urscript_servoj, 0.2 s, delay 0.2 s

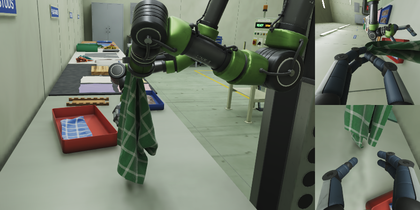R joints 8 12 66 35 -111 -35, 498 -107 959, 21 80 -56, 93 1 37, 46, tips 0 -32 146, 12 31 147, -12 31 147. L joints 6 8 104 45 -110 -77, 508 53 1212, 3 -99 -14, -2 14 -99, 0, tips 0 1 145, 12 -9 147, -12 -2 146. Torso joints 840. Base. Camera 618 836 1316, -22 -93 -29, -97 22 4
servoj([0.1482, 0.2037, 1.1476, 0.6131, -1.9394, -0.6163]) # right
rq_move(162) # right
set_thumb([0.000, -0.032, 0.146]) # right
set_index([0.012, 0.031, 0.147]) # right
set_middle([-0.012, 0.031, 0.147]) # right
servoj([0.1045, 0.1465, 1.8209, 0.7902, -1.9184, -1.3426]) # left
rq_move(255) # left
set_thumb([0.000, 0.001, 0.145]) # left
set_index([0.012, -0.009, 0.147]) # left
set_middle([-0.012, -0.002, 0.146]) # left
set_torso([0.840])
set_base([0.000, 0.000, 0.0000])

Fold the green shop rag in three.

servoj([0.1313, 0.2377, 1.1132, 0.5306, -1.9410, -0.7288]) # right
servoj([0.0641, 0.1798, 1.7494, 0.7866, -1.9221, -1.4023]) # left
set_thumb([0.000, -0.019, 0.132]) # left
set_index([0.012, 0.011, 0.138]) # left
set_middle([-0.012, 0.012, 0.138]) # left
set_base([0.000, 0.000, 0.0001])
